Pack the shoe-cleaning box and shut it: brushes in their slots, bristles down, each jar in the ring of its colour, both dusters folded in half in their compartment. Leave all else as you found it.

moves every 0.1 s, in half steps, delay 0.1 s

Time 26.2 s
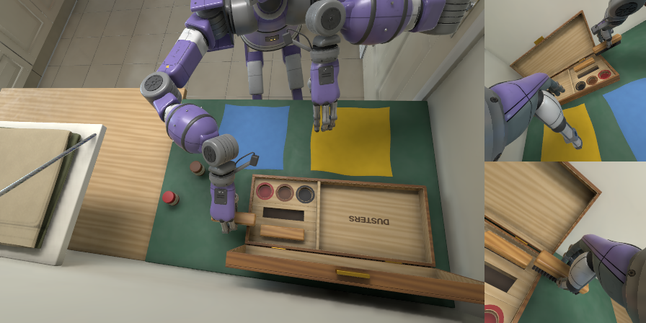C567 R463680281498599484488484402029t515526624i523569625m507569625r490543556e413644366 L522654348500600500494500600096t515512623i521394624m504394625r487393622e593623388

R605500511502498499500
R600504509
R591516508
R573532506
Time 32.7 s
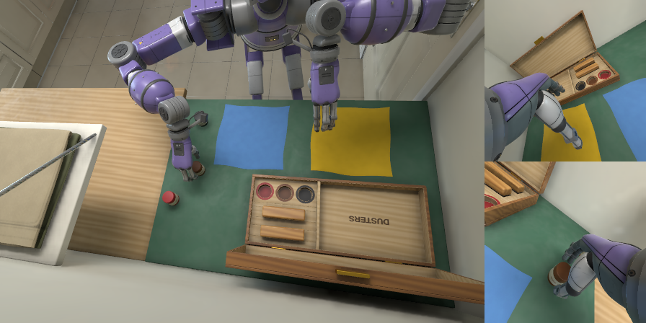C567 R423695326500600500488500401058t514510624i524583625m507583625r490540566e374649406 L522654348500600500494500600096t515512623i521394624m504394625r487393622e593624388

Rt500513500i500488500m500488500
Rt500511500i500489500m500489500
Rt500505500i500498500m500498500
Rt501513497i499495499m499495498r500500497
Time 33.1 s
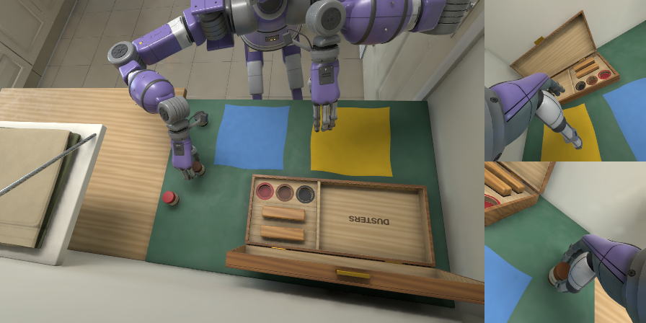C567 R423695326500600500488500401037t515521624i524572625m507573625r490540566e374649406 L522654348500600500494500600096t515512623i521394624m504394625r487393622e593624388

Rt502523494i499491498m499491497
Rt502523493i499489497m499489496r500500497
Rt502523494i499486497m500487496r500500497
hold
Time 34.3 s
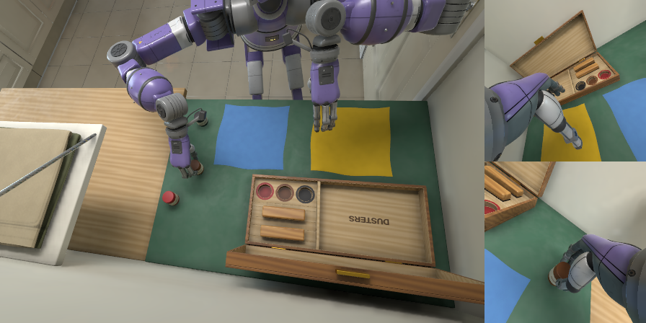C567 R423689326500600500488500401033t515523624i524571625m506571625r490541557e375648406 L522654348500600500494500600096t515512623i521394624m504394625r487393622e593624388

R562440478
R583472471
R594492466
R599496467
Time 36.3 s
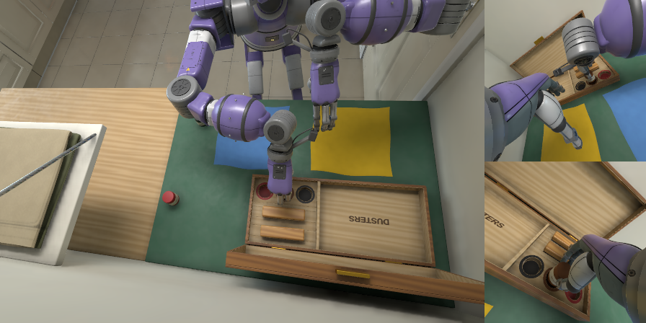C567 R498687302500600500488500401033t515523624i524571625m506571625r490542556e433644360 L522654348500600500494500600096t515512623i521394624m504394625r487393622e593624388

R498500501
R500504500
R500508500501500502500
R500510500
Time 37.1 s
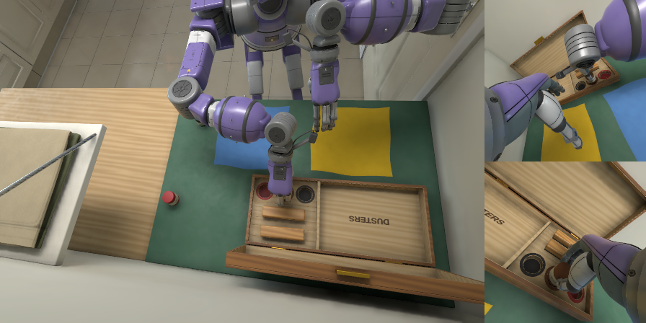C567 R498690302499600500488500401033t515523624i524571625m506571625r490542556e433645360 L522654348500600500494500600096t515512623i521394624m504394625r487393622e593624388

R500512500
R500510500
R500508500
Rt502523494i498487497
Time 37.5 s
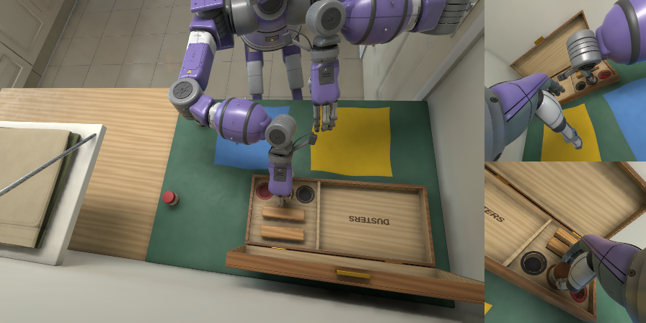C567 R498692302499600500488500401033t515523624i524571625m506572625r490543556e433646360 L522654348500600500494500600096t515512623i521394624m504394625r487393622e593624388

R500502500
Rt502522494i498488497m500489497
Rt502521494m500490497
Rt502516496i499491498m500493498
Rt500506499i500497499m500497499
Rt500499500i500501500m500501500
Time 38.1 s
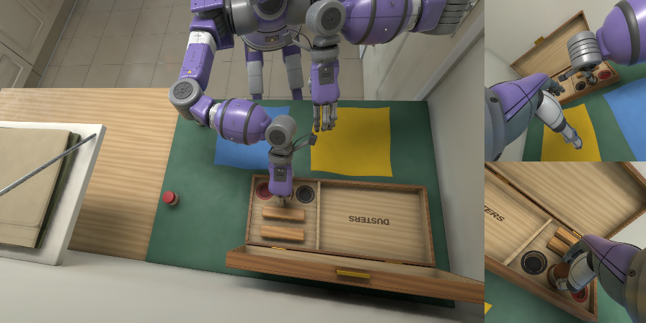C567 R498693302499600500488500401033t515523624i523571625m506572625r490543556e433646360 L522654348500600500494500600096t515512623i521394624m504394625r487393622e593624388

Rt500499500i500501500
Rt500499500i500502500m500502500
Rt500498500i500502500m500502500
Rt500495500i500505500m500505500r500499501
Ri500503500m500503500r500499505
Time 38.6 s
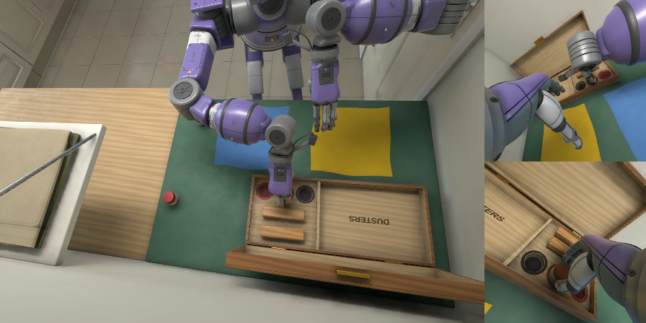C567 R498693302499600500488500401039t515520624i523574625m506574626r490543556e433646360 L522654348500600500494500600096t515512623i521394624m504394625r487393622e593624388

Rt500497500r500497507
Rr500498507
R500496500r500499505
R500478500t500501500r500500503
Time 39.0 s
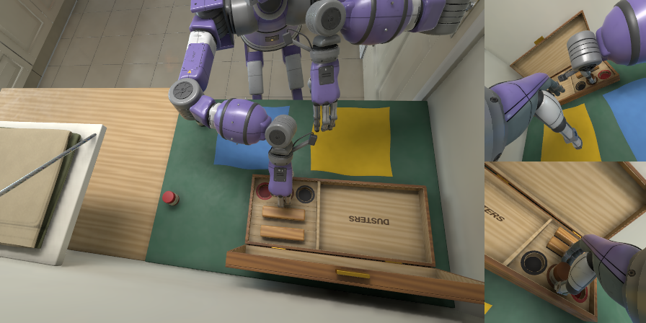C567 R498693302499600500488500401046t515516624i523577625m506577626r490540563e433646360 L522654348500600500494500600096t515512623i521394624m504394625r487393622e593624388

R500456500
R501446502r500500501
R501452502
R500472500
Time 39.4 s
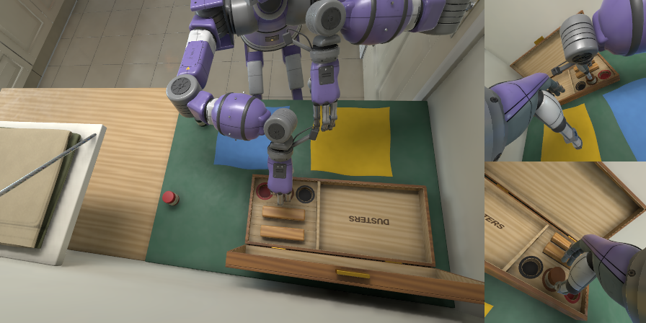C567 R498684302499600500488500401045t515517624i523577625m506577626r490540566e434643360 L522654348500600500494500600096t515512623i521394624m504394625r487393622e593624388

hold
R500498500
hold
hold
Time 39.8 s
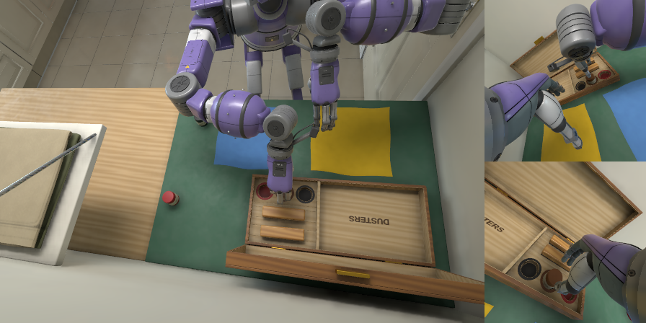C567 R498681302499600500488500401045t515517624i523577625m506577626r490540566e434641360 L522654348500600500494500600096t515512623i521394624m504394625r487393622e593624388

hold
B497498495
B488494481
B477488463
B469485452
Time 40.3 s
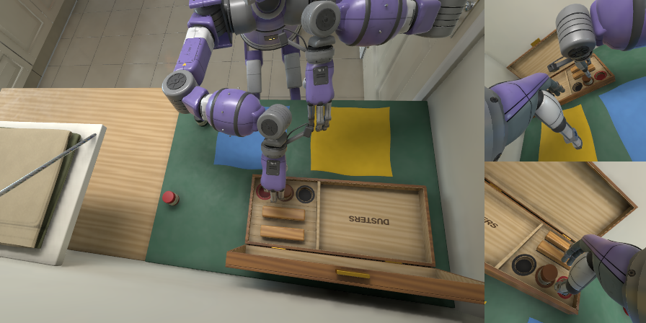C567 R491682304499600501485500401045t515517624i523577625m506577626r490540566e430641363 L517654349499600500498500600096t515512623i521394624m504394625r487393622e590624388

B468485451
B475488462
B488494481
hold
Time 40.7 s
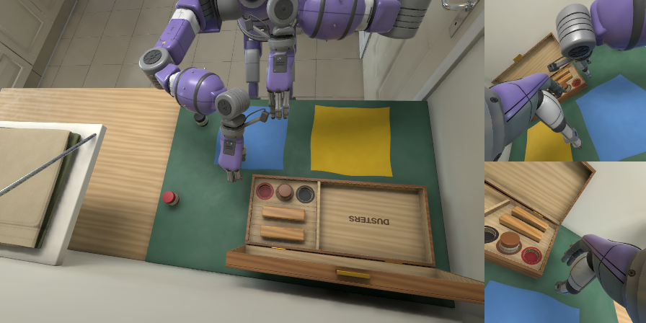C567 R464681319500600500472500404045t515517624i523577625m506577626r490540566e411641385 L495654361500600500510500599096t515512623i521394624m504394625r487393622e573624388

hold
hold
hold
hold
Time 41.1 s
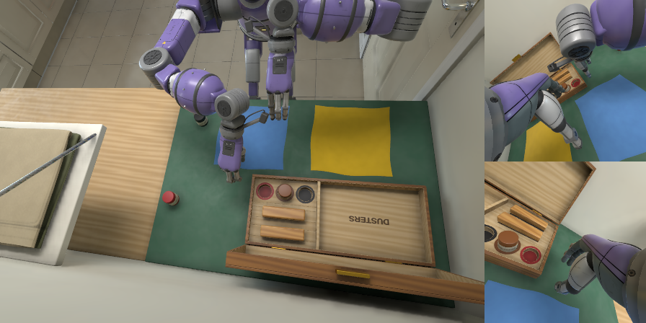C567 R464681318499600500472500404045t515517624i523577625m506577626r490540566e410641386 L496654360500600500510500599096t515512623i521394624m504394625r487393622e572624388

hold
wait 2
Li501500500m501500500r500516501
Li502500500r500543492
Li502500500m502500500r502562465
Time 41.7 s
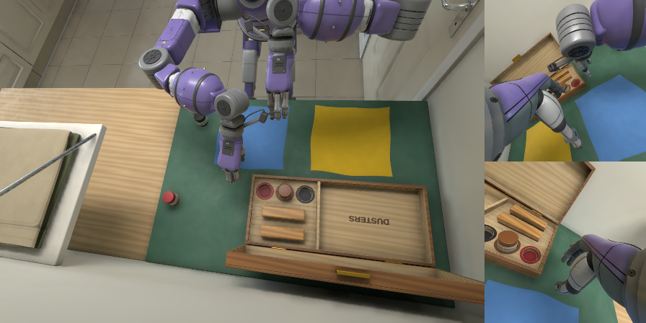C567 R464681318499600500472500404045t515517624i523577625m506577626r490540566e410641386 L495654360500600500510500599096t515512623i522395624m504394625r487403623e572624388

Lr503548448
hold
hold
Lr500501493
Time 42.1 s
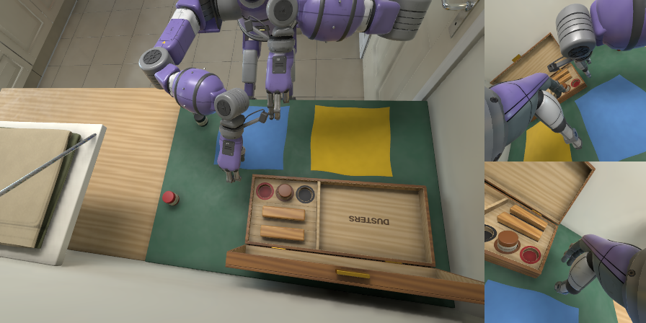C567 R464681318499600500472500404045t515517624i523577625m506577626r490540566e410641386 L495654360500600500510500599096t515512623i523394624m506394625r490460572e572624388

R498500501 L498500501t500499500i501505501m500502500r500500495
R481496496500496500500 L481508505500504500500t500493501i501510501m500507500
R459492492500490500500 L455520511500508500500t500489501i500514501m500512500r500499498
R433488487500484500500 L427532517500512500500t500486501i500512500m500512500
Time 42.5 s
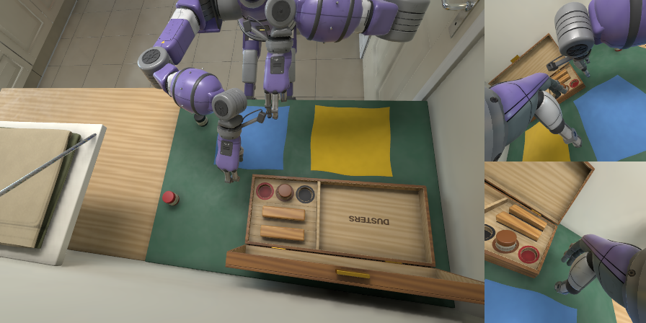C567 R462681317499600500474500403045t515517624i523577625m506577626r490540566e409641387 L493655360499600500512500599093t515508624i524402626m506398625r490460566e571624387

R416486483499480498500 L412538521500516500500t500487500i500511500m500512500
R409484481499478498500 L408540522500516500500t500488500i500504500m500512500e421502468
R407484482500476500500 L404542524500516500500t500494500i500505500m500505500e420502470
R408482484500476500500 L404540524500518500500t500496500m500504500e415508474
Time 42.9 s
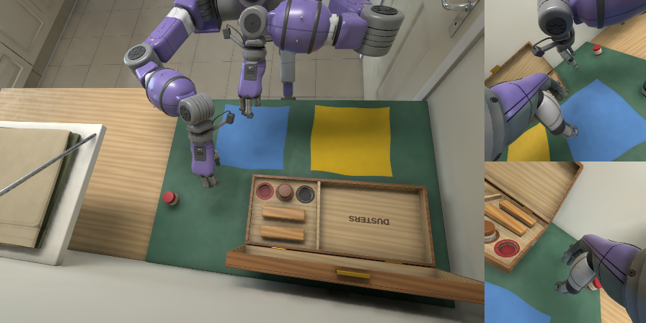C567 R444678314500600500489500401045t515517624i523577625m506577626r490540566e397641392 L474663364500600500523500597063t515492624i524414626m506414625r490460566e557624380

R410482483500478500500 L403542522500518500500t500493500i500504500e414516477
R424488486500482500500 L405542521501516502500t500499500i500501500m500501500e414518483
R444488487500486500500 L404542524501516502500m500501500e417514489
R468496495500492500500 L406540523498518501500
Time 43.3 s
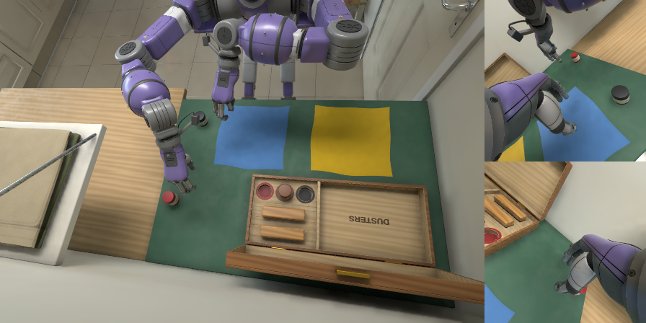C567 R427674310500600500504500400045t515517624i523577625m506577626r490540566e389641397 L453672369500600501535499594056t515488624i524417626m506416625r490460566e538627374

R489498498 L406542523498518501500
L412542521501514502500
L413544520501512502500
L427540517498510501500e433520510
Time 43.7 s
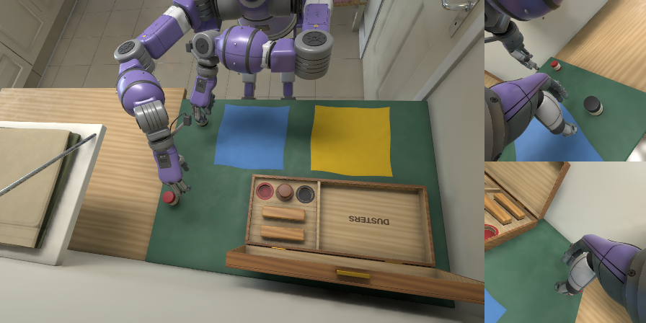C567 R424674309500600500507500400045t515517624i523577625m506577626r490540566e387641398 L433681373500600501546499589058t515490624i524417626m506416625r490460566e520631374

L446534514e452514510
L471518507e474510506
L490508502501500502500e492506501
Le500500500
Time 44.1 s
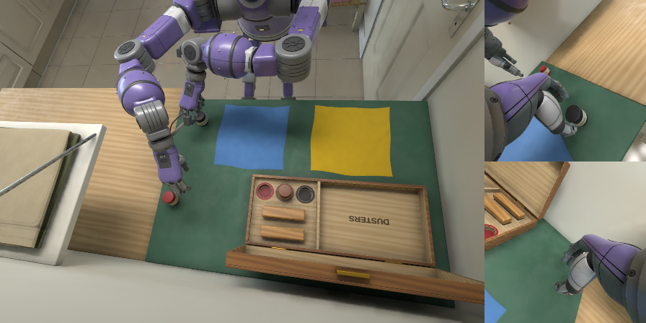C567 R424674309500600500506500400045t515517624i523577625m506577626r490540566e387641398 L423687376500600500549500587058t515490624i524417626m506416625r490460566e509635376

hold
L501500502
L502514499
L504530499
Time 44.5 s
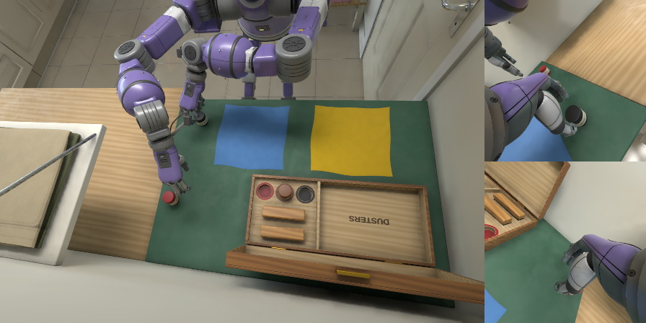C567 R424674309500600500506500400045t515517624i523577625m506577626r490540566e387641398 L424687376500600500549500587058t515490624i524417626m506416625r490460566e509635375

L502536499
L502532499
L500520500e501522497
Le497518499
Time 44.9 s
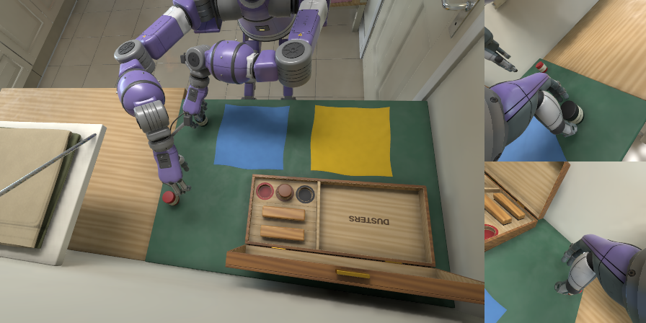C567 R424674309500600500506500400045t515517624i523577625m506577626r490540566e387641398 L424694375500600500549500587058t515490624i524417626m506416625r490460566e509639375

L500502500
Lt500498500i500502500m500502500
Lt500493500i500507500m500507500
Lt500488500i500512500m500512500
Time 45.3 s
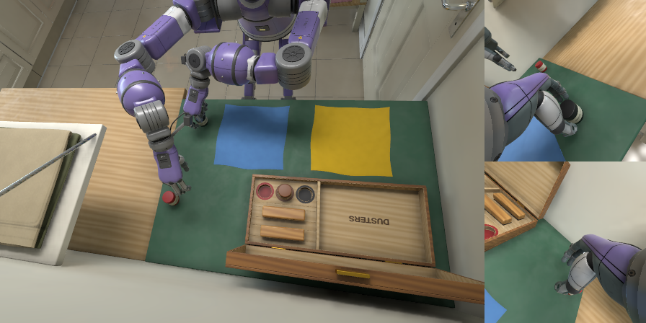C567 R424674309500600500506500400045t515517624i523577625m506577626r490540566e387641398 L424695375500600500549500587056t515489624i524418626m506417625r490460566e509641375

Lt500489500i500512500m500512500
Lt500498500i500501500m500501500
Lt501492499i499503499m500502499r500500499
Lt502482496i499508498m500506497r500500497
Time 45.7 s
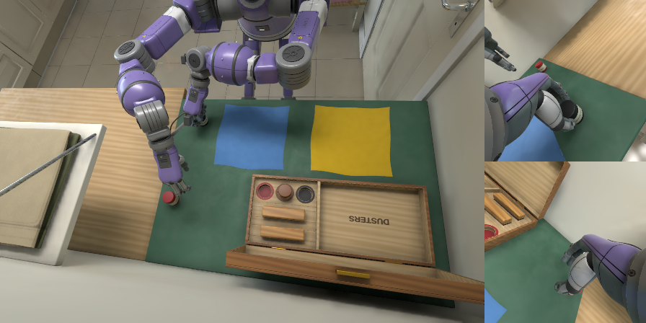C567 R424674309500600500506500400045t515517624i523577625m506577626r490540566e387641398 L424695375500600500549500587038t515480625i524427626m506427625r490460566e509641375

Lt502476493i499512497m500511496
Lt502479494i499512497m500509497r500500497
Lt502477494i498516497m500512497r500500497
hold
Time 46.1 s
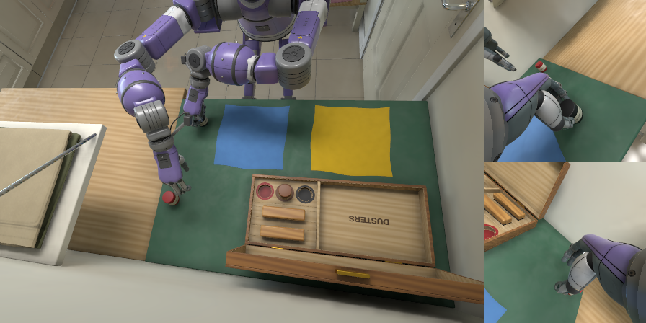C567 R424674309500600500506500400045t515517624i523577625m506577626r490540566e387641398 L424695375500600500549500587033t515476624i524427625m506429624r490460562e509641375

Lt502477493i498515497r500500497
Lm500510497r500499497
L500498500t502477494i499512497m500509497
L500478500t502478494r500499498
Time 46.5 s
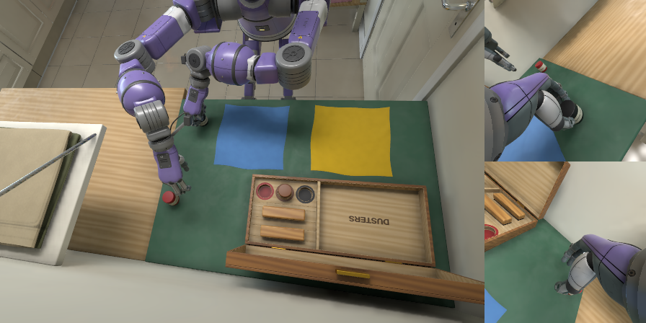C567 R424674309500600500506500400045t515517624i523577625m506577626r490540566e387641398 L424695375500600500549500587033t515477624i524429626m506430625r490459558e509641375

L501450497t502479494r500499498
L513426489t502480494i498511497m500508497
L529418474t502480495r500499499e532454499
L549438456e559464492
